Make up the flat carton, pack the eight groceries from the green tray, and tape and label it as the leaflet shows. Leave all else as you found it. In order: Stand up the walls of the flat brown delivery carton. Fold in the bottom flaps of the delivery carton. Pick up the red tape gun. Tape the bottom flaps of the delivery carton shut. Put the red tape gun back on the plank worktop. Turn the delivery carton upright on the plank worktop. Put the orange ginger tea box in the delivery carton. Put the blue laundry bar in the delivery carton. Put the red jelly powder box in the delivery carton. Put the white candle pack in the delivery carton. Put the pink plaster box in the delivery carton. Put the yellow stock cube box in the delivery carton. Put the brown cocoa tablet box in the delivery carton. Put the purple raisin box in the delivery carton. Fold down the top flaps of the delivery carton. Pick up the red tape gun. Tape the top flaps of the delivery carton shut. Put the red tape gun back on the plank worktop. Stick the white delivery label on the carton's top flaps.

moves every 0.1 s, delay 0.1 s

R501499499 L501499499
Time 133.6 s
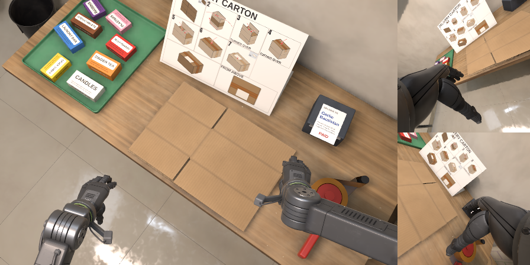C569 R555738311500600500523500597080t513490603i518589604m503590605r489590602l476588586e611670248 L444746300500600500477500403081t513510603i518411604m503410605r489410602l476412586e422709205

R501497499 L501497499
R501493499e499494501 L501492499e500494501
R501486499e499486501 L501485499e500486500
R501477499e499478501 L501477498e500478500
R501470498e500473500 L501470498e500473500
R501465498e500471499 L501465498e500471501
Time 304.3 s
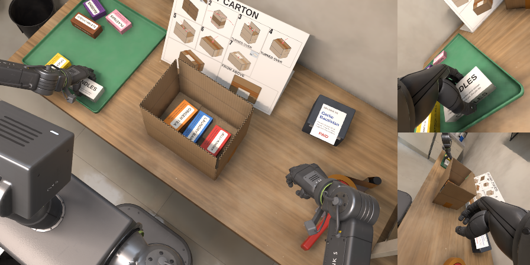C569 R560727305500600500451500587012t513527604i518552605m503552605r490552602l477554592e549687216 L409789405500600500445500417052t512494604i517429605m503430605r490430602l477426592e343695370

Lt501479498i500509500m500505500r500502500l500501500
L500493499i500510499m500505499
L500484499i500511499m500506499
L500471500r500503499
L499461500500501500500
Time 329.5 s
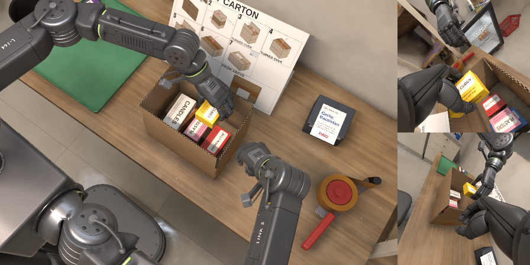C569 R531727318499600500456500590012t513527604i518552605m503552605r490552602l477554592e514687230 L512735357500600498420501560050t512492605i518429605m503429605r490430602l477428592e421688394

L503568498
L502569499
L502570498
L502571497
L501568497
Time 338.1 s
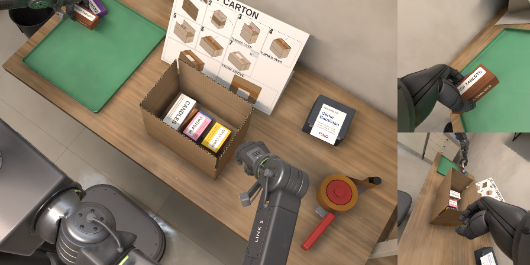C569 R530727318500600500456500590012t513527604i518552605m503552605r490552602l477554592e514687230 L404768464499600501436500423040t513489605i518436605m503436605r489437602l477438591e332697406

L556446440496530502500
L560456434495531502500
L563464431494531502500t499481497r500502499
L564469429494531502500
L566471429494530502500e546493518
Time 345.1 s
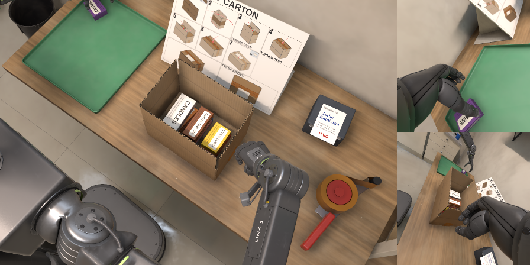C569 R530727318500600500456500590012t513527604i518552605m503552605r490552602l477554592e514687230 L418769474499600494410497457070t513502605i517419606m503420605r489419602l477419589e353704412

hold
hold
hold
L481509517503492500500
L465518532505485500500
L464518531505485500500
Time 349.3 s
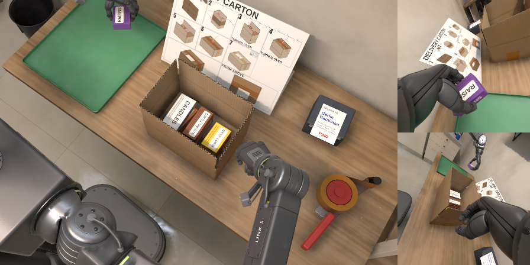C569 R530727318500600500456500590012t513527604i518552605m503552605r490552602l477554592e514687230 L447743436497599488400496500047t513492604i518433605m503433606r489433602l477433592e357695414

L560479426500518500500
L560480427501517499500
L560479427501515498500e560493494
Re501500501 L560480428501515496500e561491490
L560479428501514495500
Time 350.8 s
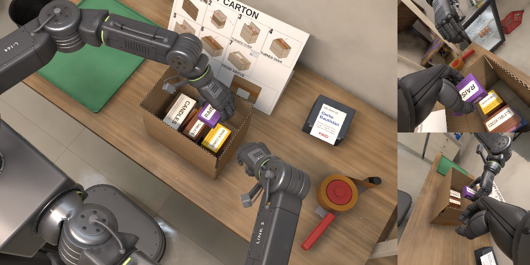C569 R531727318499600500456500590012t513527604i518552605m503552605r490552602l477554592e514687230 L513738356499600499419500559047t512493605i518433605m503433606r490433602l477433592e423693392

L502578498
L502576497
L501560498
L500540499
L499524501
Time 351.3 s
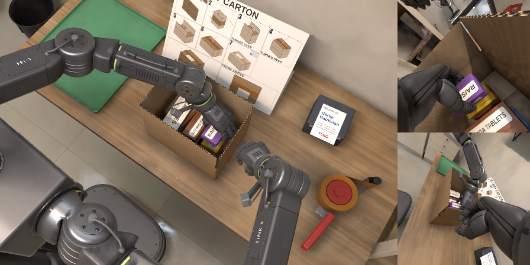C569 R530727318500600500456500590012t513527604i518552605m503552605r490552602l477554592e514687230 L515767355500600499420500560047t512493604i518433605m503433606r490433602l477433592e426709384

L498517501t500485499i500507500m501505499r500502500
Lt500495500i500502500m500502500r500501500
Lt500501500i500499500m500499500r500499500l500499500
Lt500501500r500498500l500498500
Lt500501500i500498500m500498500r500497500l500497500
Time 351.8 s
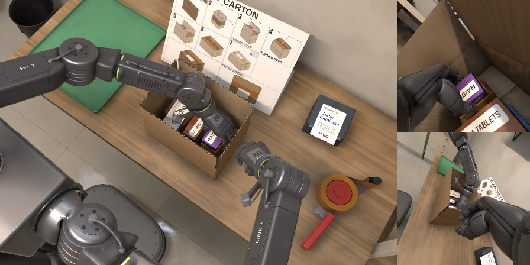C569 R530727318500600500456500590012t513527604i518552605m503552605r490552602l477554592e514687230 L515774355500600500419500559049t513494605i518432605m503433606r489433602l477433592e426713382

Lt500502500i500497500m500497500r500497500l500497500
Lt500505500i500494500m500493500r500493500l500494500
Lt500504500i500494500l500492499
Lt500501500
hold
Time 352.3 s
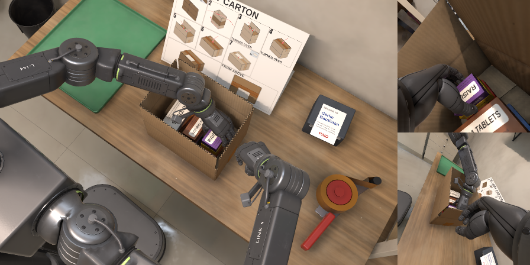C569 R530727318500600500456500590012t513527604i518552605m503552605r490552602l477554592e514687230 L515774355500600500419500559060t513498605i518426605m503426606r489426602l477425592e426713382

L498497500
L498485500
L498469500
L497446501e500469516
L495429501e498458520
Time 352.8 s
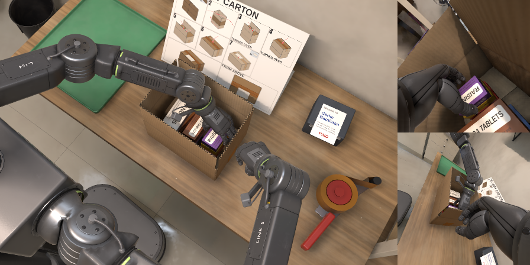C569 R530727318499600500456500590012t513527604i518552605m503552605r490552602l477554592e514687230 L515769355501600500419500559061t513498604i518425605m503425606r489424602l477422591e426712383

L494417502
L492413503
L488413507
L480419512
L463441525e470470530
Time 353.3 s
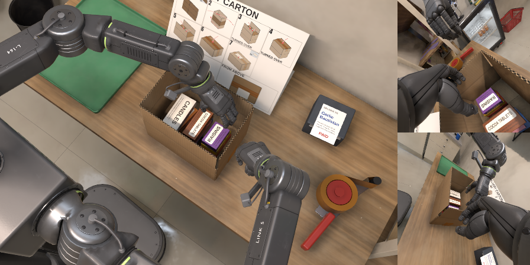C569 R530727318499600500456500590012t513527604i518552605m503552605r490552602l477554592e514687230 L513737357501600500419501559061t513498605i518425605m503425606r489424602l477422591e424695391

L447463536e454481538
L438478543e445490540
L437483543e441495536
L439483541e442497530
L440483539e442497525
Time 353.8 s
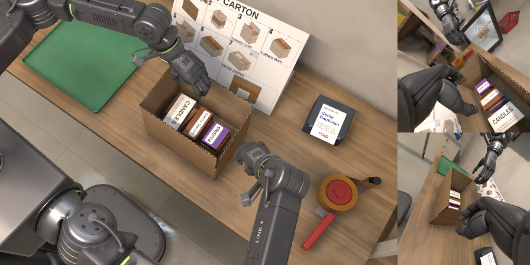C569 R530727318499600500456500590012t513527604i518552605m503552605r490552602l477554592e514687230 L493723371502600500419501559061t513498605i518425605m503425606r489424602l477422591e406686405

L441483539e443496520
L440483539
L440483540
L443483537
L458488527
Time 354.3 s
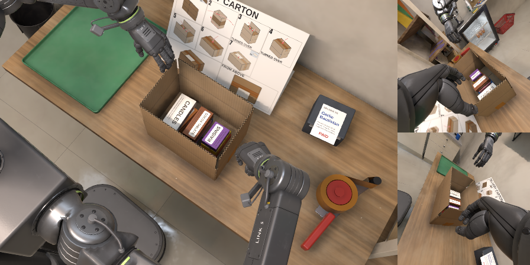C569 R530727318499600500456500590012t513527604i518552605m503552605r490552602l477554592e514687230 L471716387502600500419501559061t513498605i518425605m503425606r489424602l477422591e383685414

L476493515
hold
hold
hold
hold
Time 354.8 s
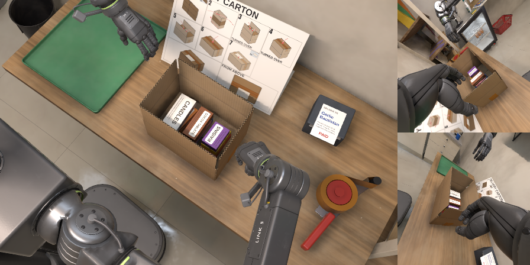C569 R530727318499600500456500590012t513527604i518552605m503552605r490552602l477554592e514687230 L463714392501600500419501559061t513498605i518425605m503425606r489424602l477422591e373685415

hold
L497499500
L497499500
L497499500
hold
hold
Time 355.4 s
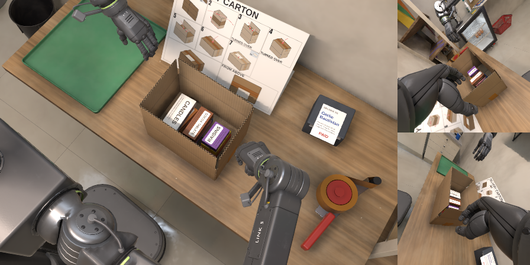C569 R530727318500600500456500590012t513527604i518552605m503552605r490552602l477554592e514687230 L462714392500600500419500559061t513498605i518425605m503425606r489424602l477422591e373685415

L498500500 B499497500
B494487502
B488474504
B483461506
B480452507
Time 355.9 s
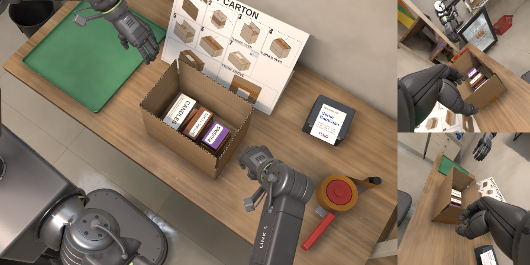C569 R533726313500600500455500590012t513527604i518552605m503552605r490552602l477554592e517687226 L464715387501600499419501558061t513498605i518425605m503425606r489424602l477422591e374685410

B477447508
B477446509
B479450508
B482458507
B486469505
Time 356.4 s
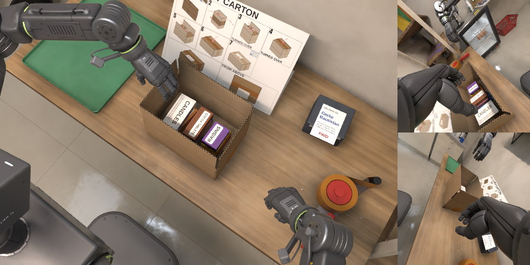C569 R547727290499600500453499588012t513527604i518552605m503552605r490552602l477554592e533687204 L477714361500600500417500556061t513498605i518425605m503425606r489424602l477422591e385685384

B492483503
hold
hold
hold
hold
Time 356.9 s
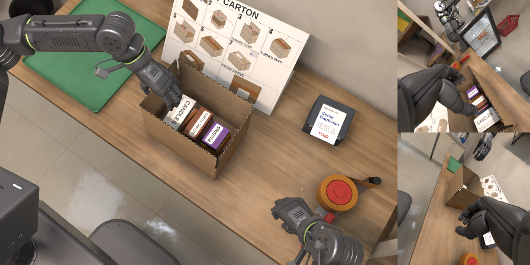C569 R549727286500600500452500588012t513527604i518552605m503552605r490552602l477554592e538688197 L478714357501600500417501556061t513498605i518425605m503425606r489424602l477422591e387685375

hold
hold
hold
hold
hold
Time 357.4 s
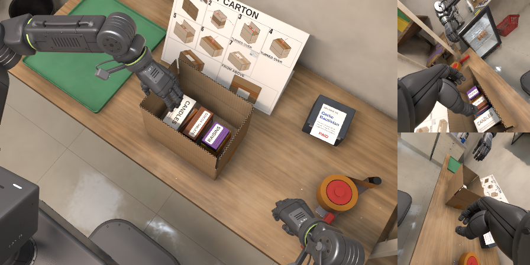C569 R550727285499600500452500588012t513527604i518552605m503552605r490552602l477554592e538687197 L479714356500600500417500556061t513498605i518425605m503425606r489424602l477422591e388685376

hold
hold
L499500499
R498504500e501506502 L498504500e501505500
R498512500e501514502 L498513500e501514500
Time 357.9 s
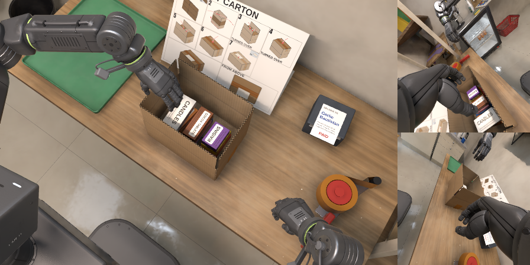C569 R550727285500600500452500588012t513527604i518552605m503552605r490552602l477554592e538687197 L479714356500600500417500556061t513498605i518425605m503425606r489424602l477422591e388685376

R498522500e501523501 L498522500e501522500
R499529500e501528501 L499530500e501529500
R499532499e501530501 L499532500e501531500
R499530499e501530501 L499530499e501530500
R499523499e501529501 L498523499e501526500
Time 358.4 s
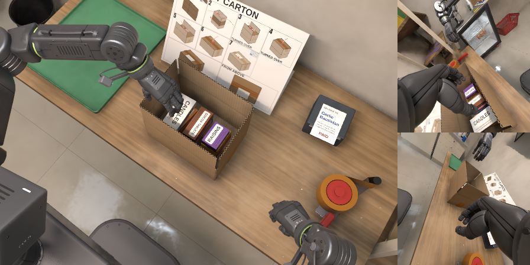C569 R550737285499600500452500588012t513527604i518552605m503552605r490552602l477554592e538695197 L479724357500600500417500556061t513498605i518425605m503425606r489424602l477422591e388693376

hold
R498505500
hold
hold
hold
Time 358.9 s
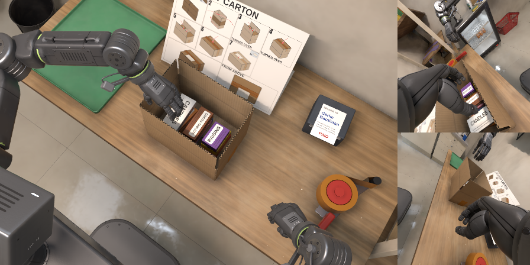C569 R550741285500600500452500588012t513527604i518552605m503552605r490552602l477554592e538702197 L479729356500600500417500556061t513498605i518425605m503425606r489424602l477422591e388700376

R498500501501499501500 L499501503i500499500m501499500r500499500l500499500
R495503506508497505500 L503506520500500498500t500506500i500493500m501493500r500493500l500495498
R490506512516495509500 L506511539499500496500t500511499i500489499m500488499r500491500l500491496
R489508519523495511500 L511515555499499492500t500516497i500485497m500484498r500484498l499486492
R489509526526496512500 L514516561500497490500t500517493i500483493m500483494r500482494l499485490
R489511538527497514500 L514516559t500514494i500486493m500486494r500485494l500489492
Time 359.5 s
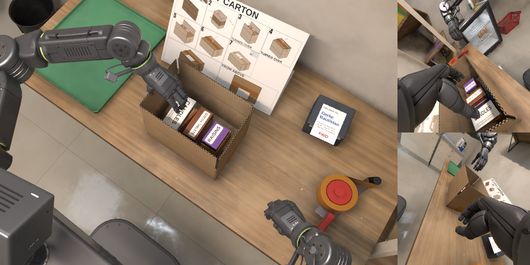C569 R547743289492599513449484585012t513527604i518552605m503552605r490552602l477554592e537702196 L481731366504600499417504556081t513507604i518414605m503414605r489415602l477415587e389703376

R486513551525498515500 L512514552502499497500t499509495m500491495r500491495e523504499
R482513563518496515500e512523524 L509510541502503505500t500504498l500495496e531492497
R478511570509494512500e519542561 L506505530502506510500l499497497e536483497
R478505567498491504500e518534569 L502501517501506509500l499497497e529484497
R479500558489490496500 Le517491498
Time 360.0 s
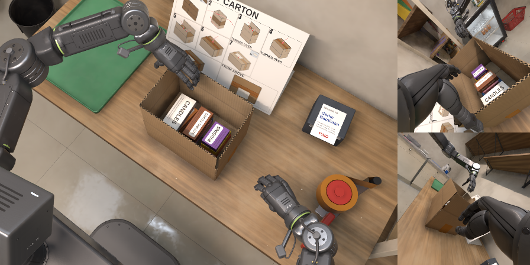C569 R542747310473587540451451573012t513527604i518552605m503552605r490552602l477554592e542711208 L486736385505600499418505556081t512521598i518400598m503399599r489399596l477403579e398704375

R479493541482490487500 L498498503
R479489526478490480500 L497498500501500501500
R481487512476491475500
R486486504477493473500 L499499499
R492489499483496478500
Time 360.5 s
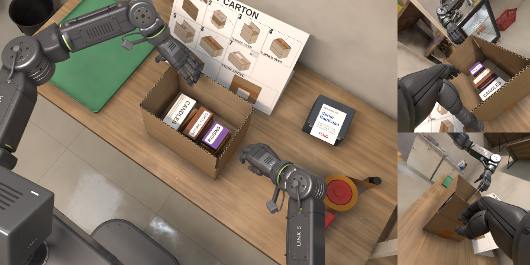C569 R534746325482597515435476572012t513527604i518552605m503552605r490552602l477554592e547714231 L486736388500600500419500559081t513521598i518400598m503399599r489399595l476402578e401701374

hold
R498496499
hold
hold
hold
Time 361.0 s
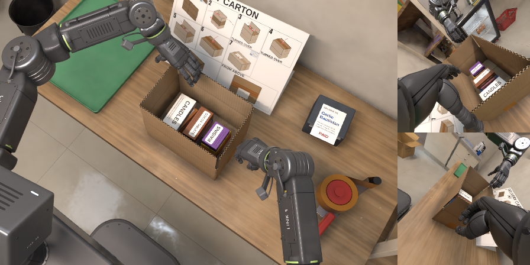C569 R533744325500600500431500572012t513527604i518552605m503552605r490552602l477554592e548709237 L486736388500600500419500559081t513521598i518400598m503399599r489399595l476402578e401701374

hold
hold
R498500499
L500499498
hold
R498499499
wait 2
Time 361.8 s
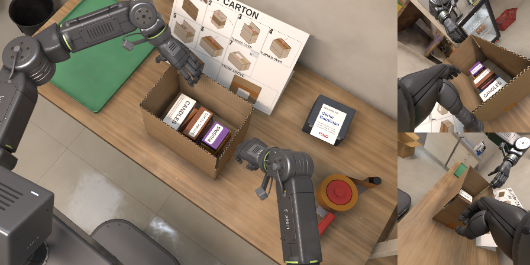C569 R533744325500600500430500572012t513527604i518552605m503552605r490552602l477554592e548709237 L486736387500600500419500559081t513521598i518400598m503399599r489399595l476402578e402701374

hold
L501519498e502504500
R498499501 L504535496500501500500e505509499
R490500505 L508535493
R482500510500501500500 L512522490
R477500513 L516509487
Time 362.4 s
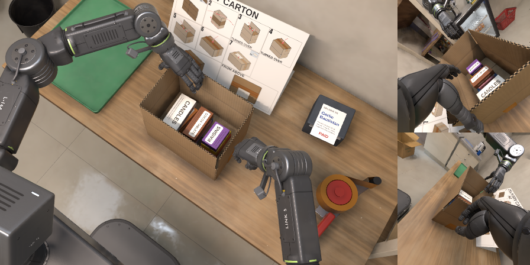C569 R531744326500600500431500572012t513527604i518552605m503552605r490552602l477554592e548709237 L488745386500600500420500559081t513521598i518400598m503399599r489399595l476402578e403703374

R476500514 L519503485
R475502516 L521502483t499500500
R473506518 L522503482
R471512520 L523506481t499500499
R469519523m500502501 L522509482
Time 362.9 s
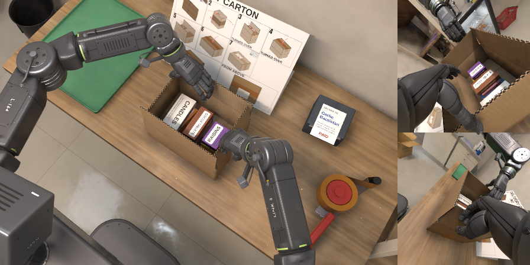C569 R522745332500600500431500572011t513527604i518552605m503549604r490552602l477554592e548710243 L496747381499600500420500559081t512522597i518400598m503399599r489399595l476402578e409704372

R470524523 L521513483t501499500
R474527523m500504502 L519514484e518506493
R478529518 L514511488t502499501e513503494
R482531514m500505502 L508508492
R487532509m500505501 L508510493
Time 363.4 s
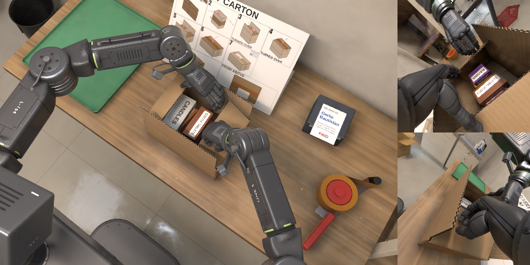C569 R512754341500600500431500572009t512527604i518548604m504550605r490552602l477554592e546714253 L503752375499600500420500560081t512522597i518400598m503399599r489399595l476402578e415706370

R491531505i500505501 L509516491t501498501
R495523502i500506502 L511522490
Rm499504502 L510525491
Ri500502501m500500501 L504529495
Rt501501500i500499499m500498499 L498529500
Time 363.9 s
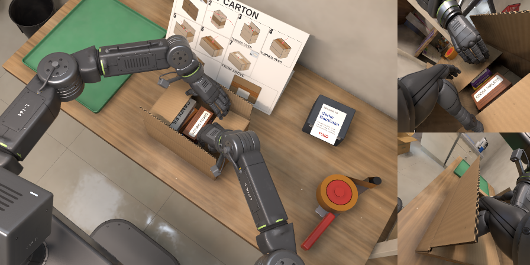C569 R509763343500600500431500572015t512526604i518554606m503555606r490552602l477554592e544718256 L507759372499600500420499560081t512522597i518400598m503399599r489399595l476402578e419709368

Ri500498499m500497499 L495523501t502497501
Rt501501500
hold
Lt502500500
Rt502501500
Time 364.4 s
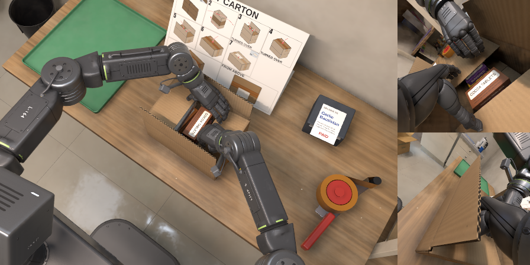C569 R509764343500600500431500573013t512527604i517552605m503552605r490552602l477554592e544719256 L507765372499600500420499560081t512519598i518400598m503399599r489399595l476402578e419714367

Lt503501500
R499490500 Lt503502500
R499471501500498500500t502501500
R499453501500497500500 Lt503502499
R498441502500496500500t499500500 Lt502502499
R496438500500496500500
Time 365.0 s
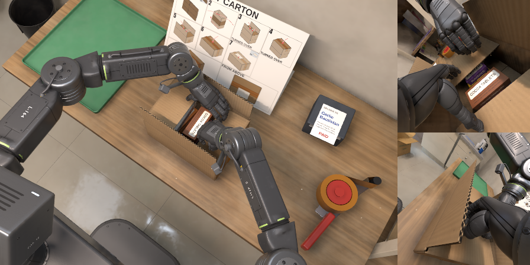C569 R509757343500600500430500571012t514527604i517552605m503552605r490552602l477554592e544716257 L507765373500600500420500560081t513521598i518400598m504399598r489399595l476402578e419714368

R493439496500496500500
R484448486500496500500 Lt501501499
R472463474500495500500
R470483471
R478503479
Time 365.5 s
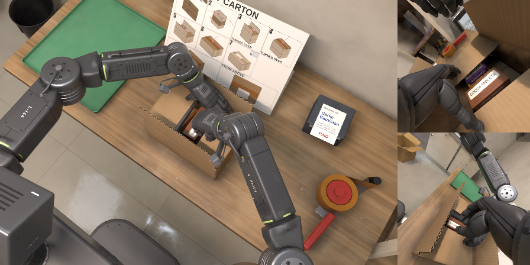C569 R505735341500600501426500568011t513528604i517552605m503552605r490552602l477554592e545707257 L507765373500600500420500560081t514522597i518400598m503399598r489399595l476402578e419714368

R489515490 Lm500501501
R496520497499499501500
R502518504 Lt501501500
R508514513
R512514519503500497500 Lt500501500
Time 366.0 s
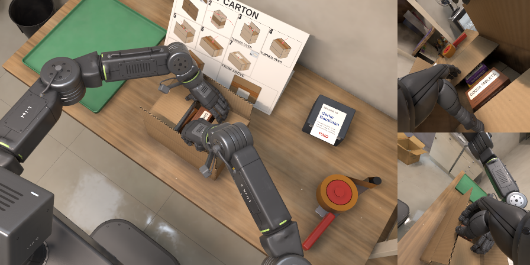C569 R500739336500600500425500566012t512527604i517552605m503552605r490552602l477554592e546709255 L507765372500600500420500560081t514522597i518400598m503399599r489399595l476402578e419714368

R514518522509500493500
R514523521516500489500 Lt501500500
R512527519521500485500t501499501m501499499
R510530516524499484500t502498501m501498499e502514486 Lm501501500
R507532513525499483500e502517483 Lt500499500
